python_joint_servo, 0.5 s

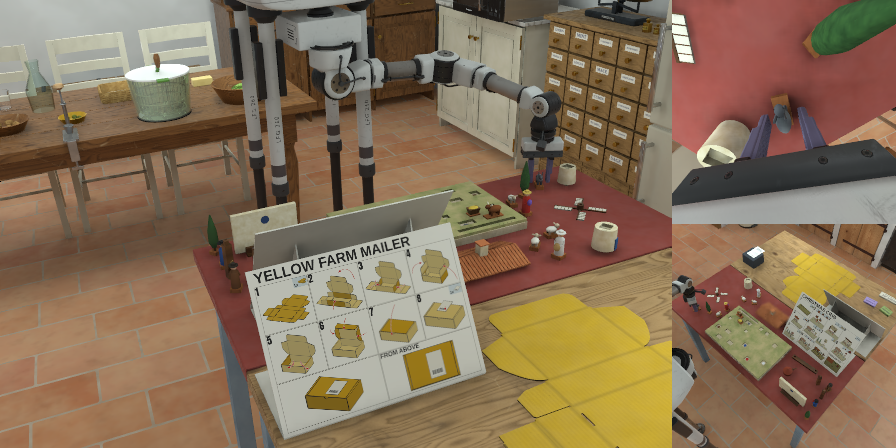R joints -90 89 99 75 88 81 43, 610 486 27, 0 0 -100, -47 -88 0, 38. Torso joints 636. Base. Camera 2059 -751 847, -82 33 -46, 40 92 -5
arm.servo_j([-1.572, 1.555, 1.726, 1.309, 1.542, 1.415, 0.757])
arm.gripper.move(0.038)
torso.move(0.636)
base.move(0.000, 0.000, 0.000)

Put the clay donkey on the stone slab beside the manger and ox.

arm.gripper.move(0.003)
